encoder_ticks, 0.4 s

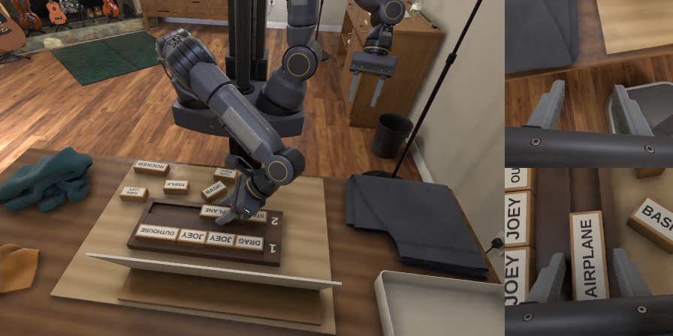R joints -29 84 17 49 121 -97 148, 521 28 50, 0 -63 -78, -100 0 0, 50. L joints 76 -27 6 134 33 57 74, 227 371 229, 50 -13 -86, -26 -97 0, 50. Torso joints 498. Base. Camera 972 143 629, -73 -7 -68, -12 99 2
1720,3003,2240,2607,3420,941,3731,50,2918,1736,2111,3571,2422,2697,2896,50,498,0,0,2048

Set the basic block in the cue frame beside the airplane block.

1718,2897,2261,2775,3402,987,3724,50,2918,1736,2111,3571,2422,2697,2896,50,498,0,0,2048
